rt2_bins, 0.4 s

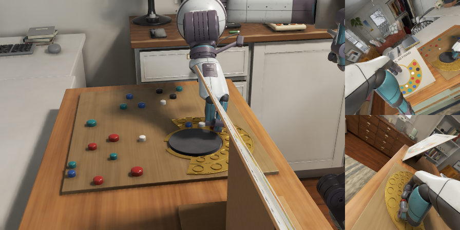R 647 126 17, 0 0 -100, 9 100 0, 2, tips 23 40 134, 27 70 136, 9 56 79. L 507 527 321, 0 0 -100, -100 0 0, 119, tips 21 14 152, 30 -130 154, 6 -130 154. Base. Camera 859 1009 479, -11 -90 -43, -99 13 -2

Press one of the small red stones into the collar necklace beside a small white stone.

0 129 129 139 128 128 128 249 125 113 134 125 142 135 128 128 128 128 128 128 128 128 128 0 128 128 128 128 128 128 128 128 128 128 128 128
